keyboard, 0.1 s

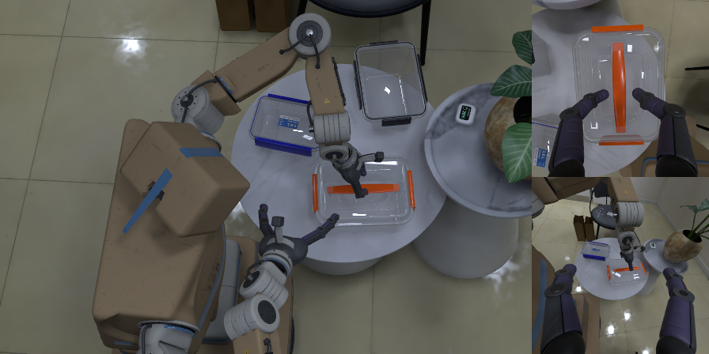R -25 1452 582, 26 50 83, 96 -14 -22, 126, tips 0 -74 146, 0 74 147. L 133 1769 794, 34 94 1, 2 0 -100, 34, tips 0 26 146, 0 -25 147. Camera 1945, -6 91 42, 100 6 0

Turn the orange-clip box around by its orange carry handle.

L> f9 x1
